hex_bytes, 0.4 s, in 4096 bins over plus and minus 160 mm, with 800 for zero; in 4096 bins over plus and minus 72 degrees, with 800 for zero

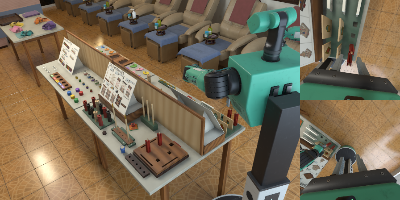R 768 849 1576, 0 100 0, 100 0 -6, 38. L 511 1162 1576, -1 100 -1, 81 1 59, 44. Base. Camera 2166, -4 57 82, 100 7 0

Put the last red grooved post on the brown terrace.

7FE7FF7FF800800800A847E68349058008008009A5800800800
